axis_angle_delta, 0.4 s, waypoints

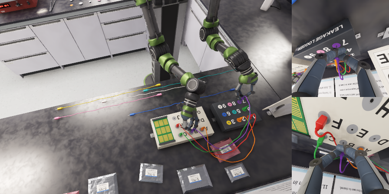R 738 -136 90, 51 5 -86, -40 90 -18, 0, tips 0 -6 144, 12 -2 144, -12 15 147. L 637 230 89, 54 -15 -83, 50 85 18, 0, tips 0 1 142, 12 5 143, -12 -18 147. Base. Camera 974 -388 920, -51 7 -86, 24 97 -6

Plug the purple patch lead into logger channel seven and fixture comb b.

right position: 0.0 -0.1 -0.8; rotation: -0.99 0.17 -0.01 0.4; thumb: 0.0 1.3 -0.6; index: 0.0 -0.7 -0.4; middle: 0.0 -1.9 -0.9
left position: 0.0 0.0 -0.8; rotation: 0.53 -0.59 0.61 0.2; thumb: 0.0 -2.5 -1.8; index: 0.0 1.8 -1.3; middle: 0.0 3.1 -1.4
base: 0.0 0.0 0.0
